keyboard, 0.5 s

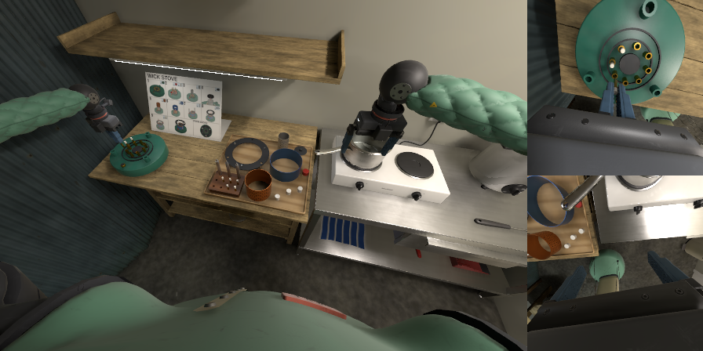R 306 432 424, 0 100 0, 100 0 -9, 110. L -652 611 661, 1 100 0, 97 -1 -22, 7. Base. Camera 1556, 0 80 60, 100 0 0

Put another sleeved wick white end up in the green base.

L> f11 x7
